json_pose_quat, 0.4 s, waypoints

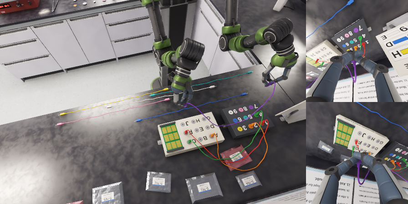R 627 -203 265, 30 7 -95, -45 89 -8, 0, tips 0 -5 144, 12 -1 144, -12 15 147. L 631 227 263, 29 -13 -95, 56 82 6, 0, tips 0 1 142, 12 5 143, -12 -18 147. Base. Camera 974 -388 920, -51 7 -86, 24 97 -6
{"right": {"position": [0.627, -0.203, 0.265], "rotation": [0.158, -0.237, 0.959, 0.000], "gripper": 0.000, "thumb": [0.000, -0.005, 0.144], "index": [0.012, -0.001, 0.144], "middle": [-0.012, 0.015, 0.147]}, "left": {"position": [0.631, 0.227, 0.263], "rotation": [0.160, 0.296, 0.942, -0.020], "gripper": 0.000, "thumb": [0.000, 0.001, 0.142], "index": [0.012, 0.005, 0.143], "middle": [-0.012, -0.018, 0.147]}, "base": [0.000, 0.000, 0.000]}

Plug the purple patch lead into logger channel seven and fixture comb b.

{"right": {"position": [0.722, -0.155, 0.244], "rotation": [0.115, -0.214, 0.970, 0.027], "thumb": [0.000, 0.008, 0.137], "index": [0.012, -0.011, 0.139], "middle": [-0.012, -0.006, 0.137]}, "left": {"position": [0.726, 0.220, 0.242], "rotation": [0.120, 0.271, 0.954, -0.050], "thumb": [0.000, -0.025, 0.123], "index": [0.012, 0.023, 0.130], "middle": [-0.012, 0.013, 0.133]}}
